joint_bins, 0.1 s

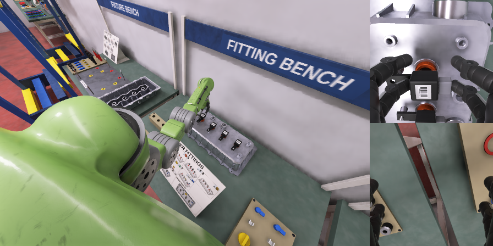R joints 78 -54 95 68 126 141 -17, 147 -494 167, 0 0 -100, 42 91 0, 126, tips 18 -74 147, 18 74 147, -18 74 147, -18 -74 147. L joints 13 38 30 25 38 -113 -162, 646 323 115, 0 0 -100, 99 -12 0, 46, tips 18 31 146, 18 -31 147, -18 -33 147, -18 33 147. Torso joints 841. Base. Head 38 53. Camera 92 45 806, 47 37 -80, 61 -79 0

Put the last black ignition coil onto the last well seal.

128 128 128 128 128 128 128 255 128 128 128 128 128 128 128 128 128 128 128 128 128 129 126 128 127 130 127 95 128 128 128 128 128 128 128 128 128 128 128 128 128 128 128 128 128 128
